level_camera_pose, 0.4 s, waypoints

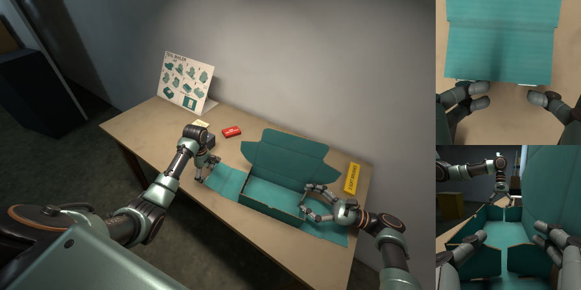R 325 608 329, -88 7 48, 47 -11 88, 68, tips 0 -41 145, 12 45 146, -12 44 147. L -48 675 486, 14 99 -2, -42 4 -91, 48, tips 0 33 129, 12 -32 131, -12 -32 130. Base. Camera 694, 0 71 70, 100 0 0
R581652332412507548547489588068t500500500i500500500m500500500 L488669371514599498458504409048t500500500i500500500m500500500 B500500500

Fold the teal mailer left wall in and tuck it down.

R581657331412509548547494588077t500495500i500499500m500504500 L494666370553583516484528405049i500499501
